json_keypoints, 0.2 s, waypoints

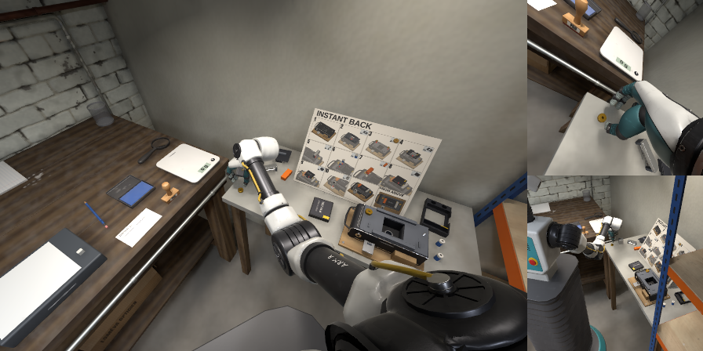R 622 -205 913, 0 0 -100, 86 50 0, 34, tips 15 22 125, 24 71 125, 7 71 125, -10 40 66, -21 39 60. Base. Head -26 46. Camera 66 -38 1537, 63 -30 -72, -44 -90 0
{"arm": {"points": [622.1, -205.0, 1032.9, 598.9, -218.5, 912.8, 645.9, -191.1, 912.9], "thumb": [14.8, 22.0, 124.6], "index": [23.9, 71.4, 125.3], "middle": [6.6, 71.5, 125.2], "ring": [-10.1, 40.0, 66.0], "little": [-21.0, 39.2, 59.7]}, "base": [0.0, 0.0, 0.000], "head": [-0.450, 0.798]}

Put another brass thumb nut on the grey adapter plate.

{"arm": {"points": [621.3, -205.2, 1012.0, 598.1, -218.4, 892.0, 645.0, -191.3, 892.1], "thumb": [14.9, 22.4, 123.8], "index": [23.9, 71.5, 125.3], "middle": [6.5, 71.5, 125.2], "ring": [-10.1, 40.0, 65.9], "little": [-20.6, 39.2, 59.9]}}
